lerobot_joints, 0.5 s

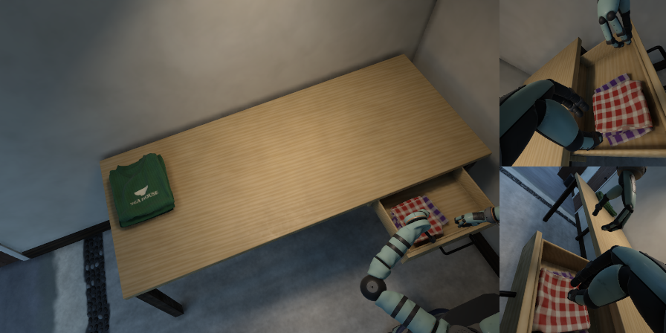R joints 85 82 -71 129 91 -43 27, 472 -133 891, 8 10 -99, 54 83 13, 5, tips 13 29 105, 18 44 106, 3 49 105. L joints 83 50 -48 103 103 -82 32, 545 41 931, 1 -1 -100, -50 87 -2, 34, tips 13 -16 104, 18 -63 105, 3 -63 105. Torso joints 151. Base. Camera 242 777 2394, 50 -11 -86, -36 -93 -9
{"right_j1.pos": 85.2, "right_j2.pos": 82.3, "right_j3.pos": -71.3, "right_j4.pos": 129.1, "right_j5.pos": 90.9, "right_j6.pos": -43.3, "right_j7.pos": 27.1, "right_grip.pos": 7, "right_thumb_x.pos": 12.6, "right_thumb_y.pos": 28.6, "right_thumb_z.pos": 104.7, "right_index_x.pos": 18.2, "right_index_y.pos": 44.5, "right_index_z.pos": 105.7, "right_middle_x.pos": 3.3, "right_middle_y.pos": 48.6, "right_middle_z.pos": 105.5, "left_j1.pos": 82.5, "left_j2.pos": 49.6, "left_j3.pos": -47.9, "left_j4.pos": 103.4, "left_j5.pos": 103.1, "left_j6.pos": -82.5, "left_j7.pos": 31.6, "left_grip.pos": 43, "left_thumb_x.pos": 12.6, "left_thumb_y.pos": -15.8, "left_thumb_z.pos": 104.3, "left_index_x.pos": 17.7, "left_index_y.pos": -62.7, "left_index_z.pos": 105.2, "left_middle_x.pos": 3.4, "left_middle_y.pos": -62.6, "left_middle_z.pos": 105.3, "t1.pos": 151.1, "forward.pos": 0.0, "left.pos": 0.0, "turn_left.pos": 0.0}

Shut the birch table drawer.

{"right_j1.pos": 76.9, "right_j2.pos": 82.0, "right_j3.pos": -67.6, "right_j4.pos": 133.0, "right_j5.pos": 61.2, "right_j6.pos": -47.2, "right_j7.pos": 61.9, "right_grip.pos": 0, "right_thumb_x.pos": 13.6, "right_thumb_y.pos": 40.5, "right_thumb_z.pos": 101.9, "right_index_x.pos": 17.2, "right_index_y.pos": 37.1, "right_index_z.pos": 103.5, "right_middle_x.pos": 3.2, "right_middle_y.pos": 41.0, "right_middle_z.pos": 103.6, "left_j1.pos": 82.0, "left_j2.pos": 54.0, "left_j3.pos": -47.0, "left_j4.pos": 104.5, "left_j5.pos": 103.2, "left_j6.pos": -82.6, "left_j7.pos": 34.8, "left_grip.pos": 42, "left_thumb_x.pos": 12.6, "left_thumb_y.pos": -15.2, "left_thumb_z.pos": 104.0, "left_index_x.pos": 17.6, "left_index_y.pos": -63.4, "left_index_z.pos": 105.0, "left_middle_x.pos": 3.4, "left_middle_y.pos": -62.5, "left_middle_z.pos": 105.4, "t1.pos": 151.1, "forward.pos": 0.0, "left.pos": 0.0, "turn_left.pos": 0.0}
